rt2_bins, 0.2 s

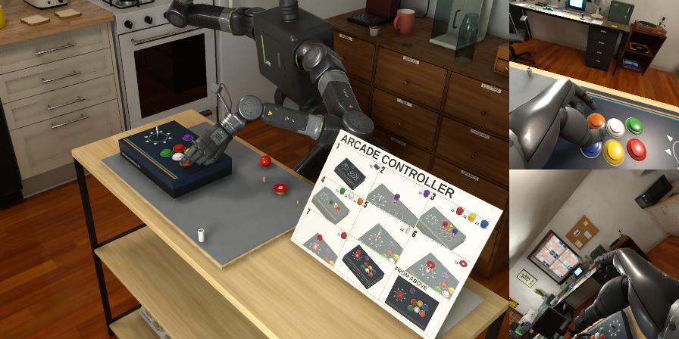R 396 -114 468, 34 94 -3, 93 -33 16, 96, tips 15 -12 123, 21 106 124, 4 106 125, -13 107 122, -28 104 102. L 578 360 91, 48 -52 -71, -74 -67 0, 23, tips 15 -20 124, 15 -70 125, 7 -45 63, -10 -43 56, -22 -42 51. Camera 1039 1645 909, -39 -75 -54, -89 46 0

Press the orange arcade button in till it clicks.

0 128 128 128 128 128 128 0 128 128 128 128 128 128 128 128 128 128 128 128 128 128 128 123 124 137 116 140 128 166 128 132 128 128 121 128 128 129 134 128 129 131 128 129 130
